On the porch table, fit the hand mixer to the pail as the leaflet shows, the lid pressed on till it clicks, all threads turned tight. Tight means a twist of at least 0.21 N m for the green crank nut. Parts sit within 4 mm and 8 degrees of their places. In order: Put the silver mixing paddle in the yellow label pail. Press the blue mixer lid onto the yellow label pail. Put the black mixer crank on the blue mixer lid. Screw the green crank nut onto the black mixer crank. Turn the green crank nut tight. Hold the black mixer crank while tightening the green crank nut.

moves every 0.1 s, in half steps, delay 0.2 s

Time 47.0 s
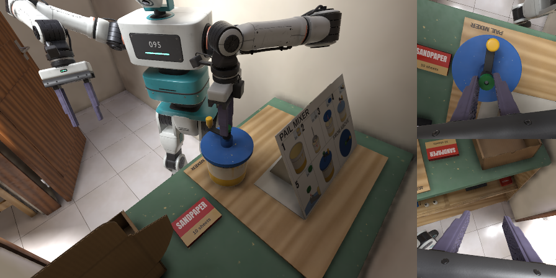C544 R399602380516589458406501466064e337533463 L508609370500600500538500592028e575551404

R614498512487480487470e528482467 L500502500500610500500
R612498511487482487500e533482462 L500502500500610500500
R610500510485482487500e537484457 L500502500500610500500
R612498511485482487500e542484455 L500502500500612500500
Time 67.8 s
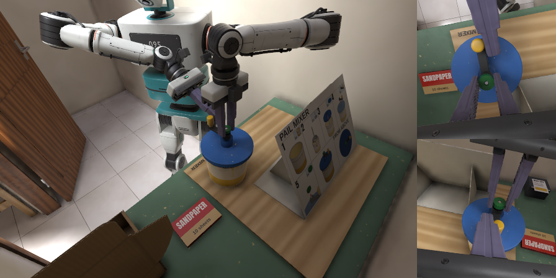C544 R503607384565553445435500424000e390543415 L508610371500600500573500568029e575553404

L500500500500592500500
L500500500500608500500e500502500
L500500500500610500500
L500500500500612500500
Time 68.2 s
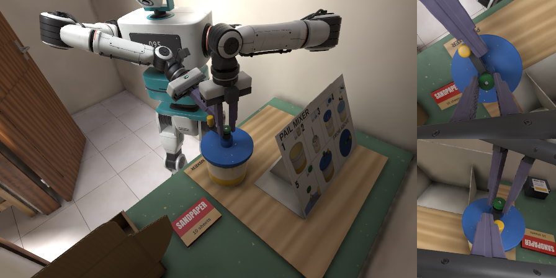C544 R503607384565553445435500424000e390543415 L508610371500600500592500540029e575554403

L500500500500610500500
L500500500500610500500e500500500
L500500500500610500500
L500500500500610500500
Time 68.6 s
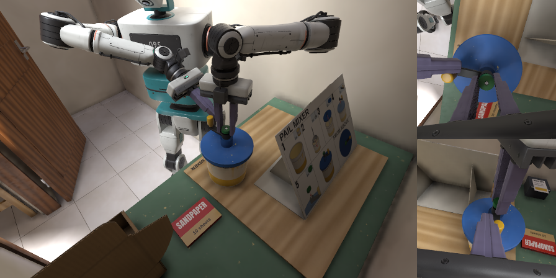C544 R503607384565553445435500424000e390543415 L508610371500600500587500450029e575555403

L500500500500610500500
L500500500500610500500e500500500
L500500500500610500500
L500500500500610500500
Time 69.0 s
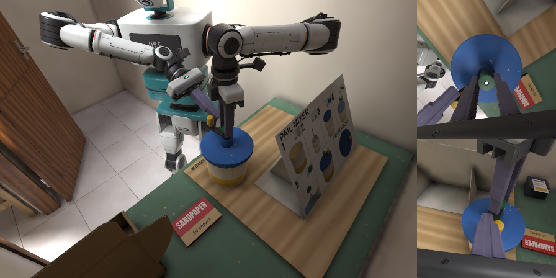C544 R503607384565553445435500424000e390543415 L508610371500600500521500402029e575556403

L500500500500610500500
L500500500500612500500e500500500
L500500500500612500500
L500500500500610500500
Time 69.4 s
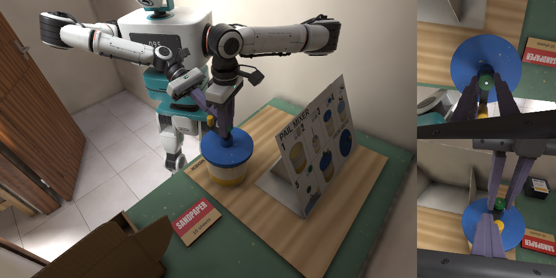C544 R503607384565553445435500424000e390543415 L508610371500600500451500413029e575556402

L500500500500610500500
L500500500500610500500e500500500
L500500500500610500500
L500500500500610500500
